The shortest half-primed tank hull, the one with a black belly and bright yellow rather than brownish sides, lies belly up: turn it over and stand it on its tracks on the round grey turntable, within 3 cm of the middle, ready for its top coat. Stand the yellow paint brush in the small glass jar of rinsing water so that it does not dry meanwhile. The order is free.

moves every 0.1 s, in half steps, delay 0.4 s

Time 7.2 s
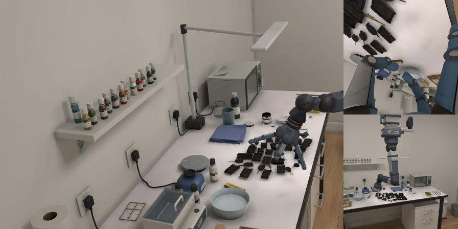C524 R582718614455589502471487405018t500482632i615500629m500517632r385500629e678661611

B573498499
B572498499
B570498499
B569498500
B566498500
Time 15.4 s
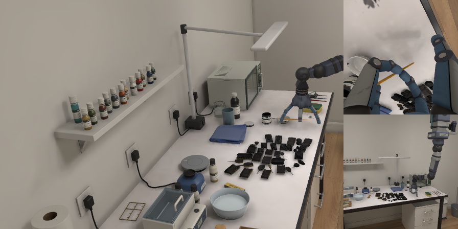C524 R637739728494600501469499405000t500492631i590500645m500506630r409500645e706661726

R509438498487528528500
R492452497482542519500
R480466496475552511500
R475474496470556508500
R470476497467560508500
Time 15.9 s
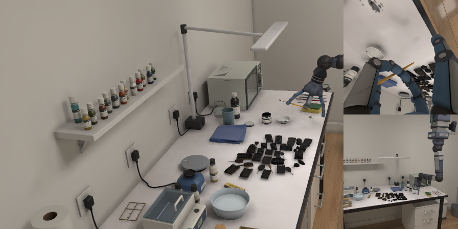C524 R644721728460592501463485408000t500492631i590500645m500506630r410500645e737660724

R472476496466560507500
R473476494464558505500
R472476496464558505500
R473476494464558505500
R473476494464558505500
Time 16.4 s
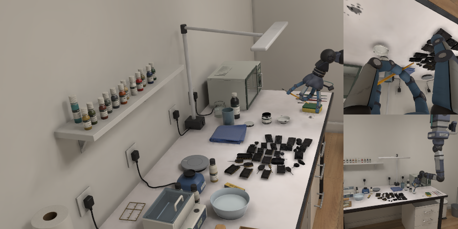C524 R638712727451587501427460445000t500492631i590500645m500506630r410500645e735660725

R475476496464558505500
R473474494463558507500
R475474493462556505500
R476474495462556505500t500503499m500492494
R476474495462556505500
